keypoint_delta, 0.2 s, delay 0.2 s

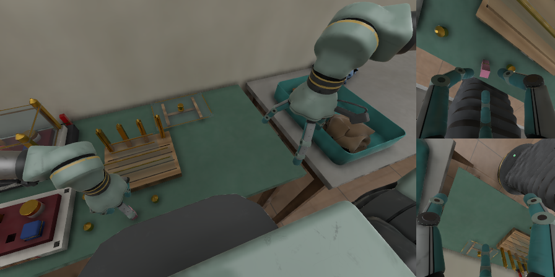R 224 364 302, 0 100 0, -94 0 -34, 142, tips 0 -82 147, 71 41 147, -71 41 147. L -249 532 170, 0 100 0, 12 0 99, 50, tips 0 33 146, 28 -16 146, -29 -16 146. Base. Camera 638, 0 79 62, 100 0 0

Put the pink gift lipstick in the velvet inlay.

R500500500500500500500500500t500500500i500500500m500500500 L500538500502499500499499500t500500500i500500500m500500500 B500500500
